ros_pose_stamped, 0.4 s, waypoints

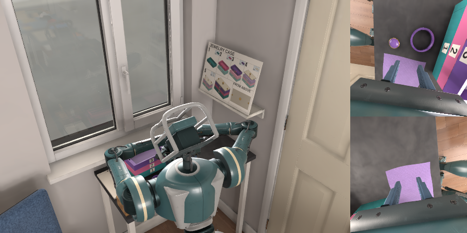R 393 -214 76, -1 0 -100, -99 -10 1, 41. L 385 -78 78, 0 0 -100, 99 10 0, 46. Base. Camera -859 457 1240, 78 -36 -52, -43 -90 -2
right_pose: {position: {x: 0.3933, y: -0.2141, z: 0.0758}, orientation: {x: 0.743, y: -0.669, z: -0.002, w: 0.002}}
right_gripper: {position: 0.0411}
left_pose: {position: {x: 0.3855, y: -0.0778, z: 0.0778}, orientation: {x: 0.670, y: 0.742, z: 0.002, w: 0.001}}
left_gripper: {position: 0.0465}
base: {forward: 0.0000, left: 0.0000, turn_left: 0.000}

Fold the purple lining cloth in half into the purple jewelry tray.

right_pose: {position: {x: 0.3897, y: -0.2263, z: 0.0463}, orientation: {x: 0.743, y: -0.669, z: -0.002, w: 0.003}}
left_pose: {position: {x: 0.3827, y: -0.0990, z: 0.0427}, orientation: {x: 0.670, y: 0.742, z: 0.005, w: -0.003}}
left_gripper: {position: 0.0389}
base: {forward: -0.0002, left: 0.0001, turn_left: 0.000}
